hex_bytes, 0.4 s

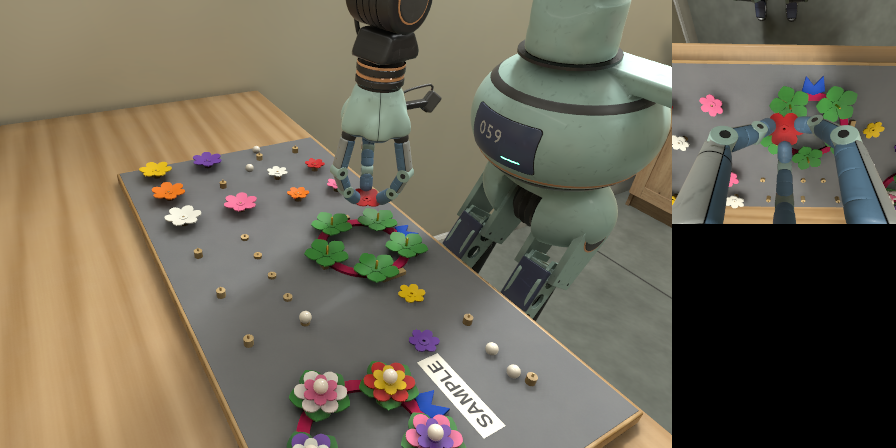R 63 356 613, -1 100 0, 2 0 -100, 26, tips 0 -20 147, 20 11 147, -18 11 147. Base. Camera 437, 3 56 83, 100 -5 0

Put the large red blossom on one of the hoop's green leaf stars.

8718287FE800800800EB9800800800800800800800800800800800800
